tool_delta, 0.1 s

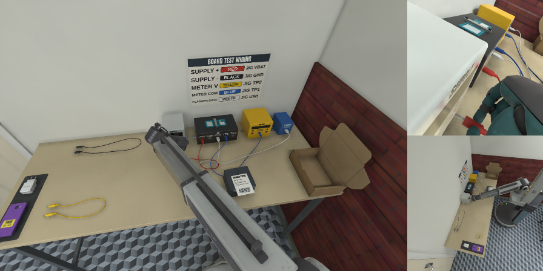R -129 812 692, -6 96 27, 98 0 21, 0, tips 19 37 104, 19 57 104, 7 33 70, -8 29 64, -17 31 56. Base. Head 0 46. Camera 849, 0 72 69, 100 0 0

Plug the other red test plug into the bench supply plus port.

R504500501500500500501t501510493i502490494r500500499l501500501 B500500500 E499500
